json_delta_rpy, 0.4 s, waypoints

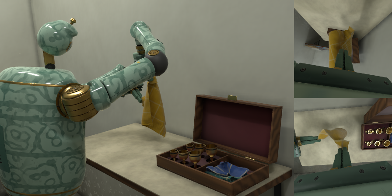R 535 -37 334, 12 -2 -99, 16 -99 4, 2. L 558 79 217, -4 -82 -57, 100 -7 4, 2. Base. Camera -420 -1295 586, 58 79 -21, 79 -61 -8

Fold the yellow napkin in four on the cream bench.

{"right": {"position": {"x": 22.8, "y": -8.3, "z": -17.5}, "rotation": {"roll": -1.2, "pitch": -2.4, "yaw": 5.4}, "grip": 0.00}, "left": {"position": {"x": 16.9, "y": 12.0, "z": 14.2}, "rotation": {"roll": 11.5, "pitch": -3.3, "yaw": 3.7}, "grip": 0.00}, "base": {"forward": 0.0, "left": 0.1, "turn_left": 0.0}}
